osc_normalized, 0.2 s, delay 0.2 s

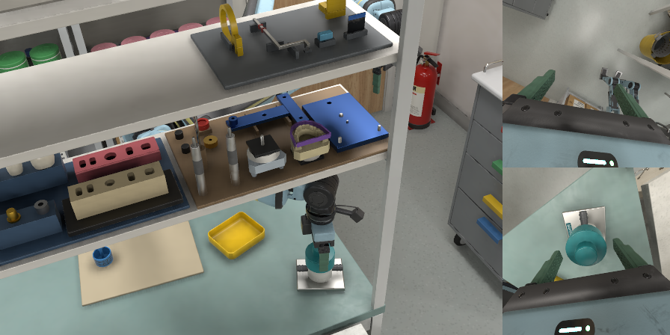R 651 -187 102, -1 0 -100, 77 -64 -1, 95. L 377 466 164, 0 0 -100, 0 -100 0, 110. Base. Camera 1254 -899 1161, -58 50 -64, 69 72 -7

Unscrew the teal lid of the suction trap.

[-0.001, -0.001, -0.007, 0.000, 0.000, 0.000, -0.73, 0.000, 0.000, 0.000, 0.000, 0.000, 0.000, -1.00, 0.000, 0.000, 0.000]
